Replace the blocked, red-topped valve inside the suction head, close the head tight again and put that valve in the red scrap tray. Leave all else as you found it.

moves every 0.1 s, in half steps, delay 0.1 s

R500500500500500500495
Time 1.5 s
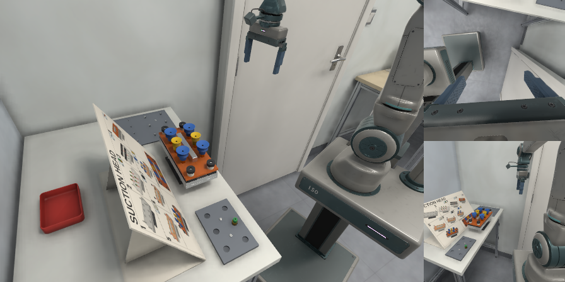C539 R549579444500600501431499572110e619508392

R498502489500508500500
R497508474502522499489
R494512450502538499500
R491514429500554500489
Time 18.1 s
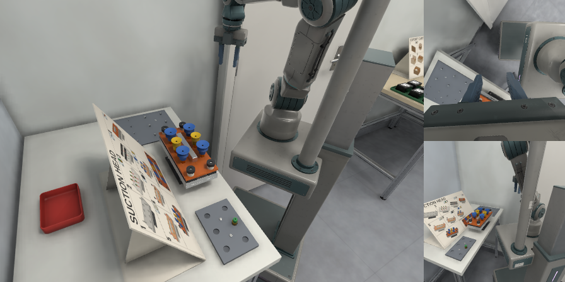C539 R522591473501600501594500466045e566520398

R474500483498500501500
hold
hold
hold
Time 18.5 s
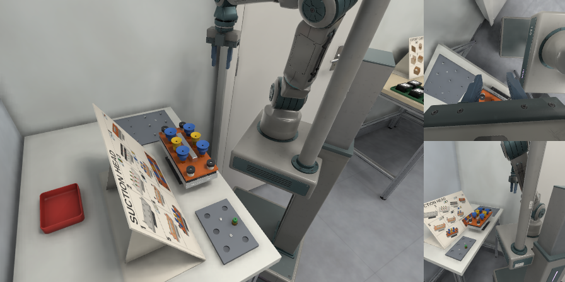C539 R517591470501600500594499466045e566521397

hold
Re484510488
Re477516484
hold
hold
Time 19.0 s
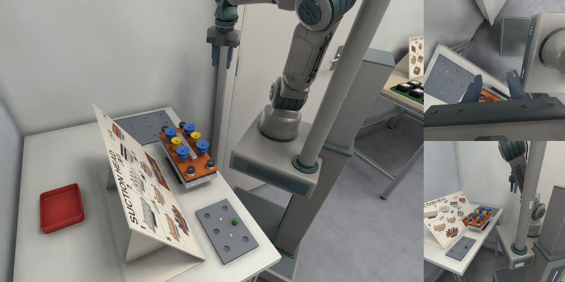C539 R517591470501600500594499466045e564522396

hold
B500500502
B500500509
B500500521
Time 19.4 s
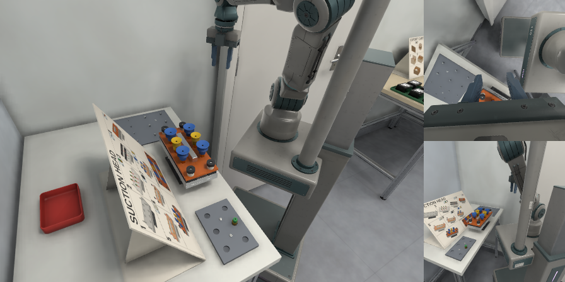C539 R517591470501600500594499466045e563523395

R500500500 B500500534
R499500498 B500500545
B500500554
B500500562
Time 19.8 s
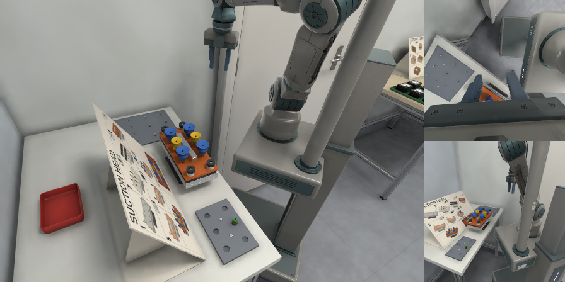C539 R515591463501600500597499474045e567523393

B500500568
B500500574
B500500579
B500500582
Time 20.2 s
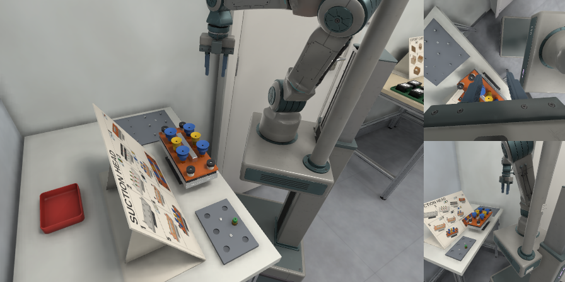C539 R511591448501600500600499493045e576523389

B500500583
R500500500 B500500582
B499500579
B499500574
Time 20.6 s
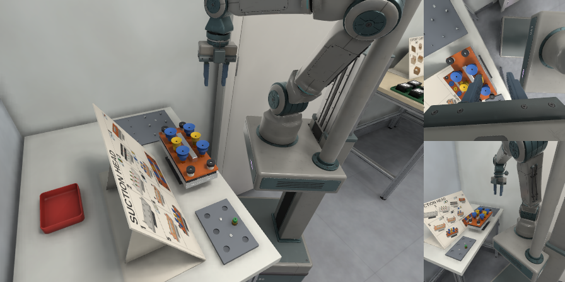C539 R511591428501600500599499517045e588523387

B500500568
B500500561
B500500552
B500500542
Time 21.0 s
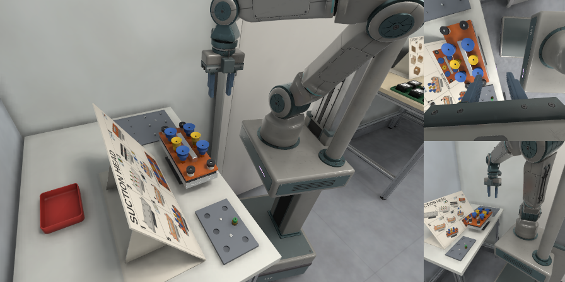C539 R515591412500600500593499536045e599523387

B500500531
B500500519
R499500503
hold
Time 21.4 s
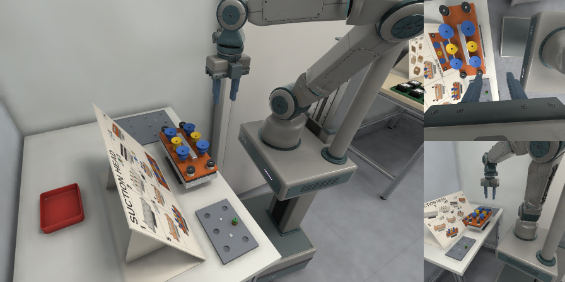C539 R518591405500600500589499545045e604523388

hold
hold
hold
hold
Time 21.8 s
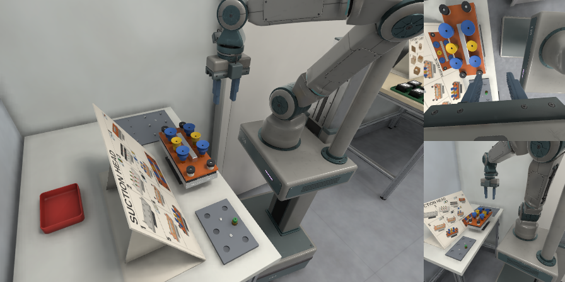C539 R518591405500600500589499546045e604523388

Re502492515
Re503486529
hold
hold
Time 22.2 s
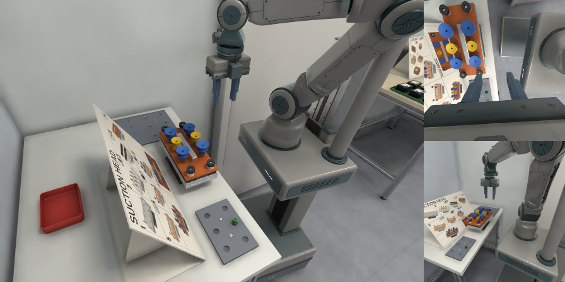C539 R518591405500600500589499546045e604521391

hold
R487518501
R467540503500498500500
R447562505
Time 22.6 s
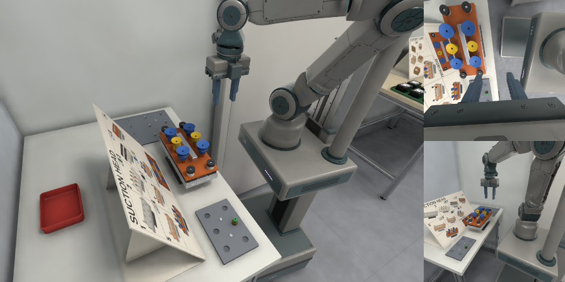C539 R517592405500600500589500546045e603520392

R438576508500498500500
R438584508499498503500e402468546
R441586506499498503500e399472557
R454572504499498503500e413482549
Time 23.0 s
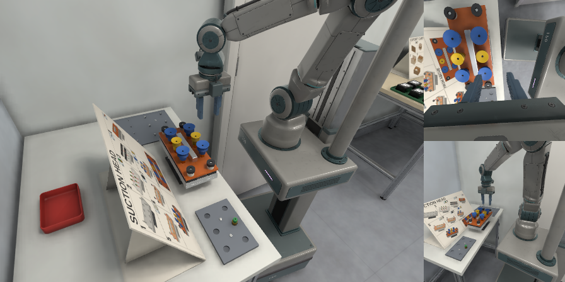C539 R505607406501600500588499547045e585513400

R466554501e437496523
R482532501499498503500e467502503
Re488502500
hold
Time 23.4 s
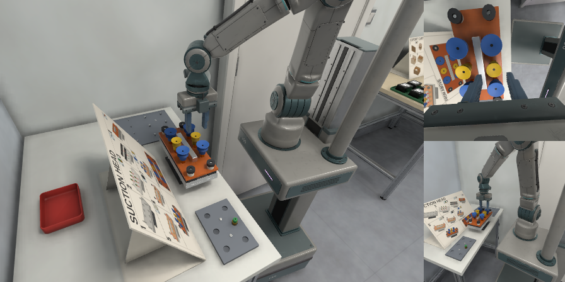C539 R498620407500600500588500548045e571512406

hold
R498520504
R497540506502502499500
R497550506
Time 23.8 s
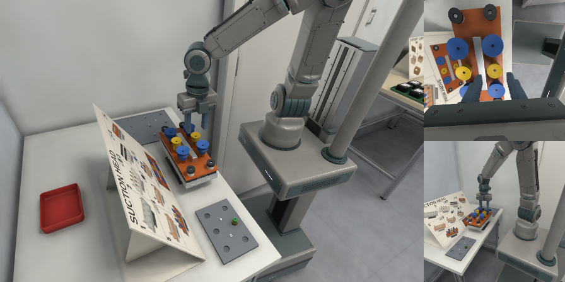C539 R498621407500600500587501549045e570512405

R498544501
R501526502
hold
hold
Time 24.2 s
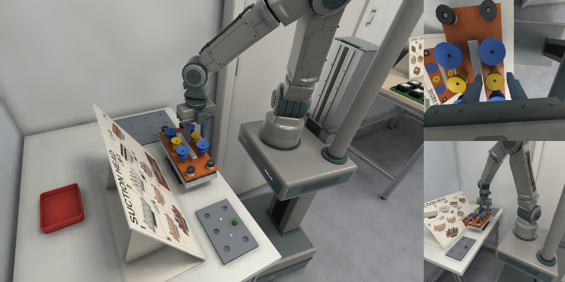C539 R497630408500600501588499548045e564515399

R502500499500500500460
R500500500500500500460
R500500500500500500460
hold
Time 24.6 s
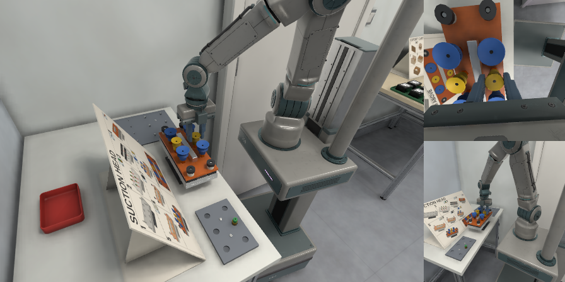C539 R497630408500600501588500548033e564515399

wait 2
R498486497
R497472495500498500500
R497466495
R498470497e517490525
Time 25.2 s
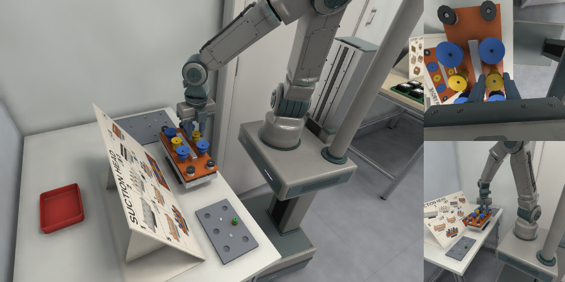C539 R497627408501600501588499548031e566514400

R500474500e514490524
R500474500
R500484500
hold
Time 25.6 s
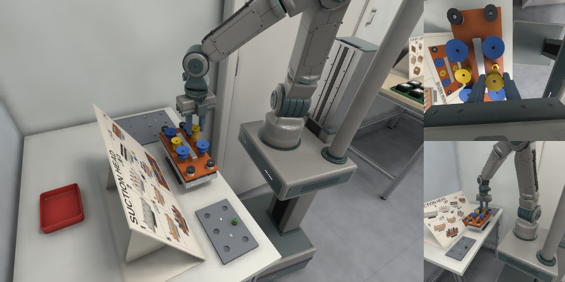C539 R497621407500600501587500549031e569512405

hold
hold
hold
Re496496516
Re494492534
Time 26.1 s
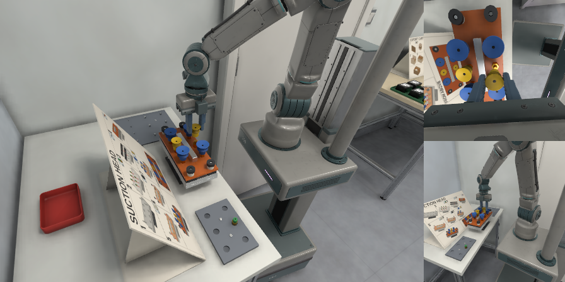C539 R497621407500600501587500549031e570512405

Re493492536
R500498500
hold
hold
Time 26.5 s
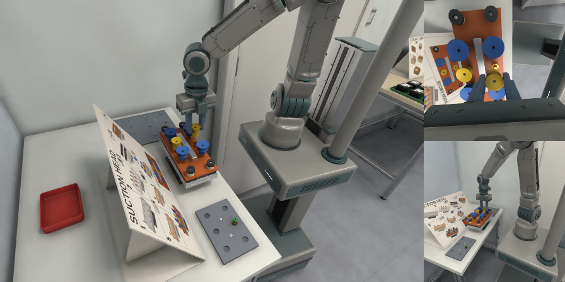C539 R497621407500600501587500549031e568511411

hold
R500472500
R500444500
R501436502
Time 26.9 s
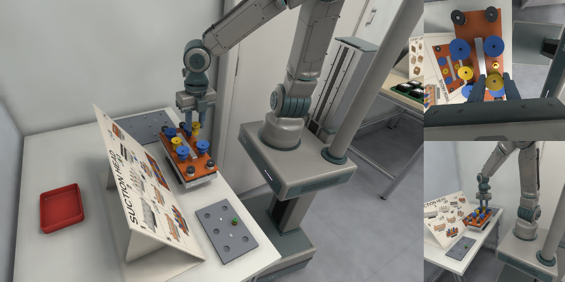C539 R497617407500600501588500548031e570510413

R499444503
R499458498
R501478497
R501494502
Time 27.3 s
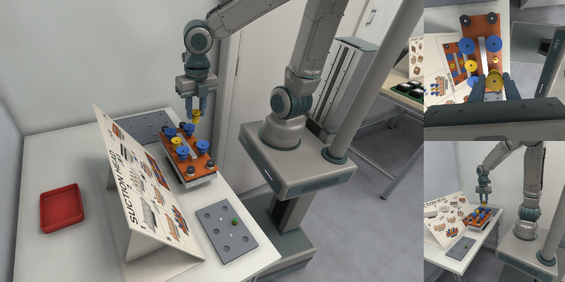C539 R497606407500600501587500548031e575509418

hold
hold
hold
R497496502
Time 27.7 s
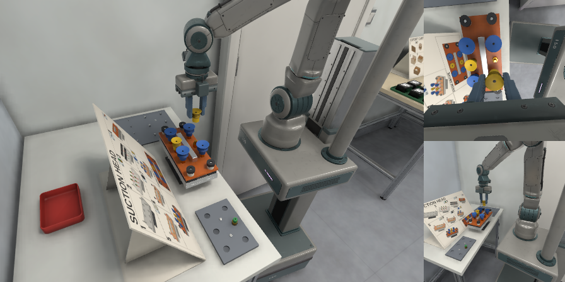C539 R497606407500600501587500548031e576509417

R491492505e491496517
R484486509e486496531
R480482514e481496543
R477480516e479496547
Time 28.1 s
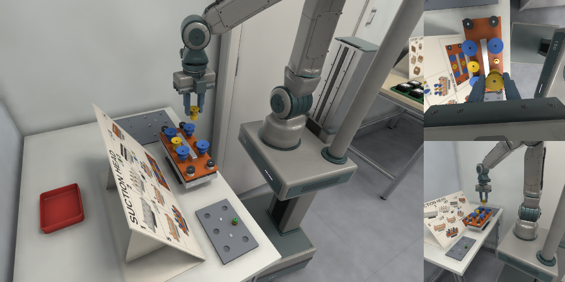C539 R495604409500600501588500548031e574508420

R478480518e478498545
R473482521500498500500
R470484524
R466486529
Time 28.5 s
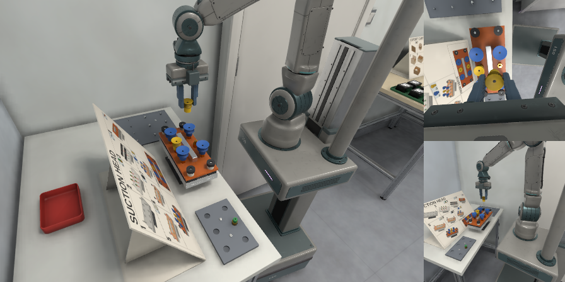C539 R489600412500600501587500549031e569508430

R464488533e470504524
R462494538e470504515
R459500540e466506513
R456508544501502502500e462508515
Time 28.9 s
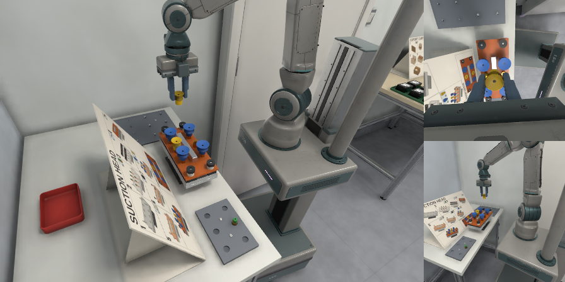C539 R482598420500600501587500549031e563508435

R456514544e460508511
R459518545e459510505
R461522544e461510500
R464526542502502499500e460512498
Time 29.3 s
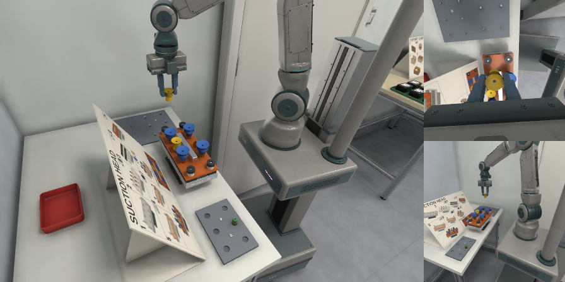C539 R473601429500600501588500548031e555510438

R467526538e461510497
R470524536e466510494
R474522531e471510494
R478520526e475510493
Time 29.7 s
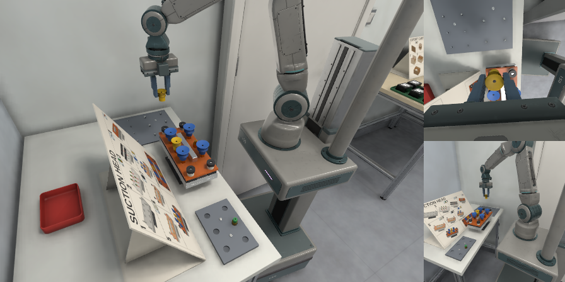C539 R466606437500600501588499548031e547512437

R483516522e481508495
R487510517e485504495
R493506511e491502496
R496502505500498500500
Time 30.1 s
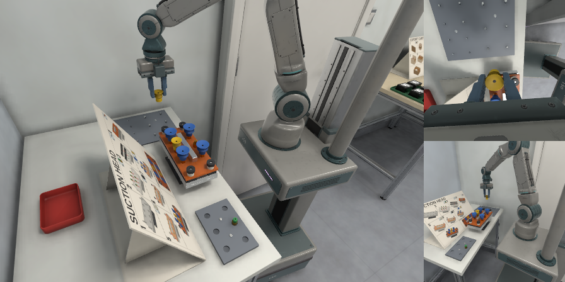C539 R462609441500600501588499548031e542514436

hold
hold
R500504500
R492524498
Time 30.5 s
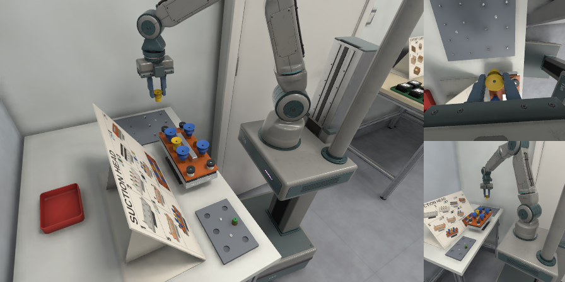C539 R462609442500600501587499548031e542514436

R481550495
R467578491
R460596486501500502500
R456608484
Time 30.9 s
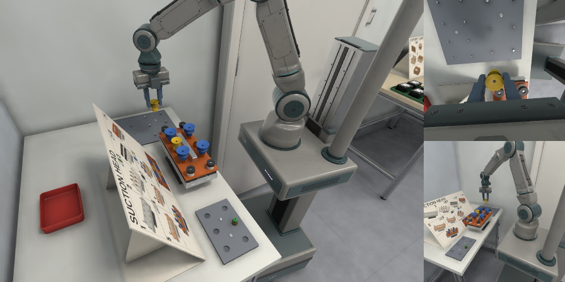C539 R457622440501600501587499548031e534518436

R460610486
R471604489
R483594494
R491570496
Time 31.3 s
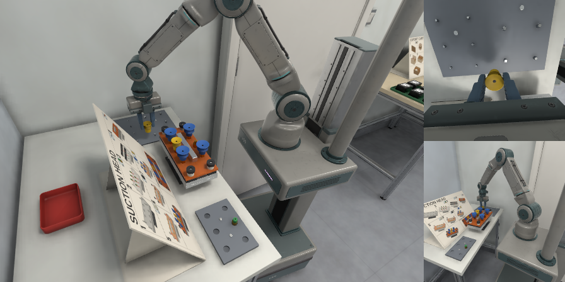C539 R450644438500600501587499549031e518528435

R497548499
R500522500
hold
R500504500
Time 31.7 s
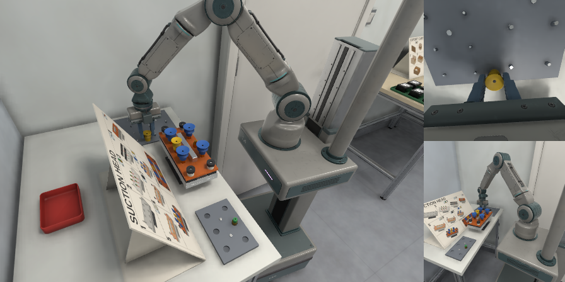C539 R449652437499600501587500549031e512533435

hold
R500504500500500500514
hold
R502498499
R502474499
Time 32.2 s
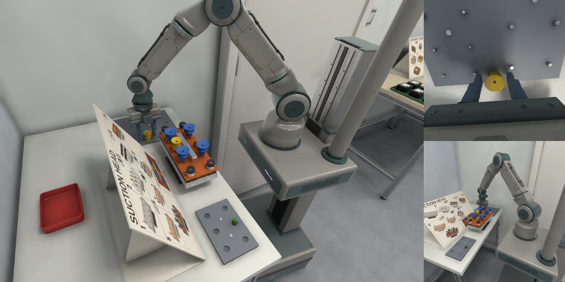C539 R449653437500600501587500549045e512533435

R502450499
R507428492
R518416480
R534414464
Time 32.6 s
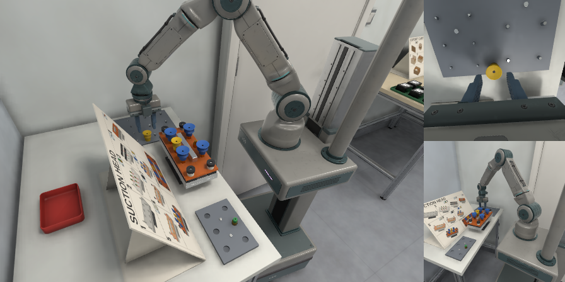C539 R450641436499600501587500548045e517529434

R548420447
R558430436
R563440429
R565452425
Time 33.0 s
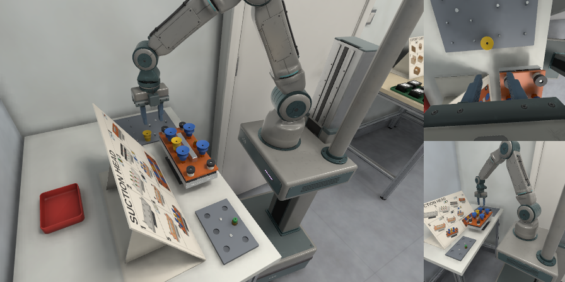C539 R461625425499600501587500549045e532519430

R569460423497500499500
R571474419
R569486423
R555502436
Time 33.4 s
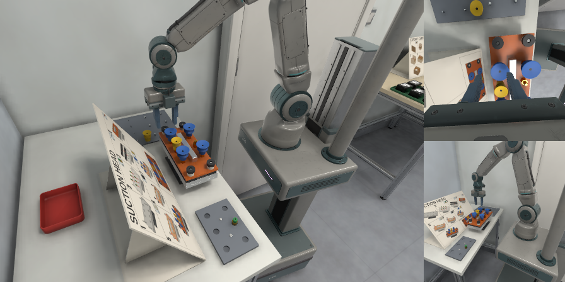C539 R475618408499600500587501548045e546513426

R540512454
R522512478
hold
hold
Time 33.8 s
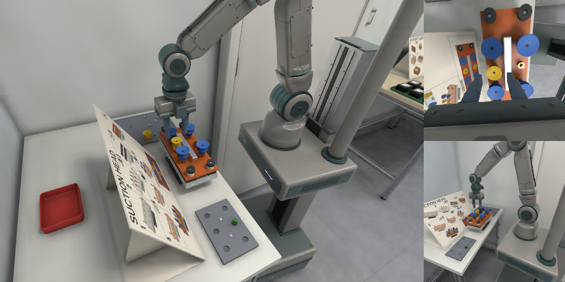C539 R482620400499600500587501548045e551512425

hold
R501520497
R500540496
R499548498
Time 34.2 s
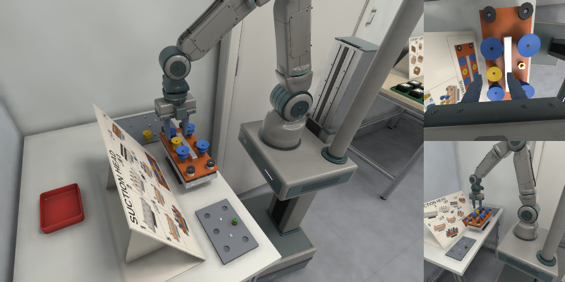C539 R483623400499600500587501548045e550512424

R498542501e472510500
R501526502
hold
hold
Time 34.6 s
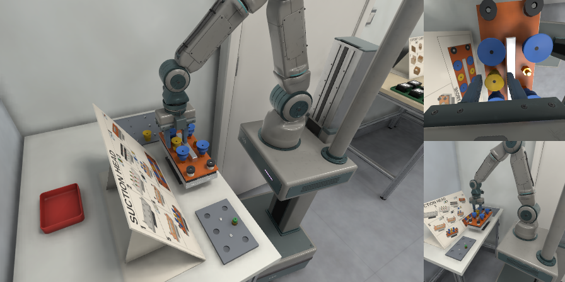C539 R482630400499600500588501548045e545514424

R502498499500500500460
R500500500500500500460
R500500500500500500460
hold
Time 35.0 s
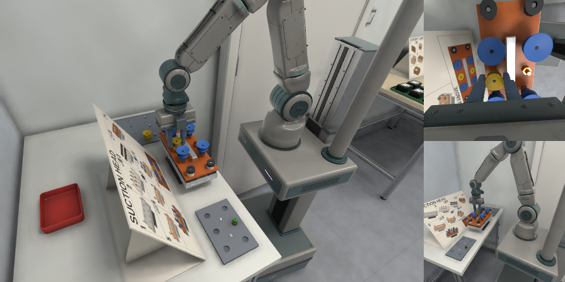C539 R482630400499600500588501548032e545514424

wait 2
R500488500
R500474500
R500464500
R497466502
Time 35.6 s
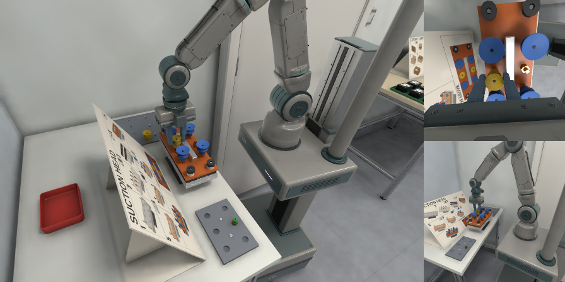C539 R482626400499600500588501548031e546513424

R483460515
R464454530
R440460551
R419476568
